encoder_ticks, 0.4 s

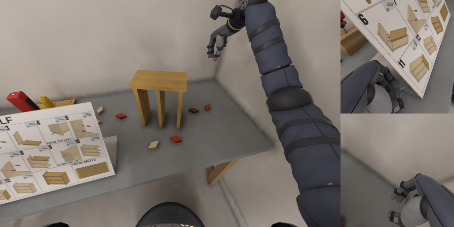R joints 83 20 -35 64 46 -95 9, 703 -199 301, 0 0 -100, 97 24 0, 21, tips 15 29 124, 23 64 126, 6 65 125, -10 40 66, -22 39 60. L joints 92 104 -121 57 148 -83 -82, 222 650 11, -19 -36 -91, -88 47 0, 0, tips 17 -39 106, 19 -54 107, 7 -44 68, -10 -42 60, -21 -40 54. Torso joints 639. Base. Head 0 47. Camera 130 0 530, 68 0 -73, 0 -100 0
2995,2280,1652,2776,2574,965,2149,21,15,29,124,23,64,126,6,65,125,-10,40,66,-22,39,60,3096,3232,667,2698,3731,1106,1114,0,17,-39,106,19,-54,107,7,-44,68,-10,-42,60,-21,-40,54,639,0,0,2048,2048,2583

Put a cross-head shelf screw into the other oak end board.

2995,2281,1652,2777,2574,965,2149,21,15,29,124,24,64,126,6,64,125,-10,40,66,-21,39,60,3098,3216,707,2684,3708,1106,1133,0,17,-40,105,19,-53,106,7,-44,68,-10,-42,60,-21,-40,54,639,0,0,2048,2047,2583
